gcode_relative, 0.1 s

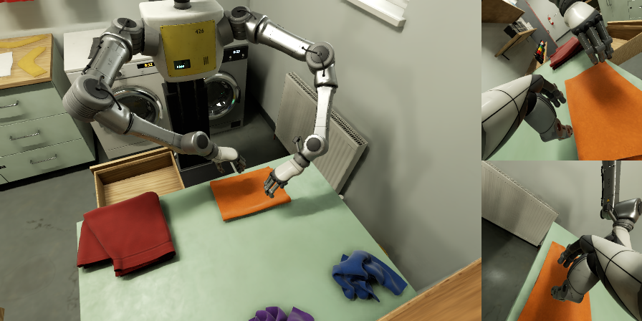R 532 22 904, 2 11 -99, 13 99 11, 50, tips 13 18 134, 25 84 136, 7 84 135, -12 84 131. L 689 152 906, 2 -11 -99, -12 99 -11, 49, tips 13 -18 134, 25 -83 136, 7 -83 136, -11 -84 131. Base. Camera 1175 -242 1748, -59 29 -75, 39 92 5

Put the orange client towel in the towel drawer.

T1 G91 G1 X1.4 Y6.2 Z-2.8 A-0.8 B0.1 C2.1 S49.7
T2 G91 G1 X2.2 Y-8.0 Z-3.4 A0.4 B-0.1 C-2.2 S49.1
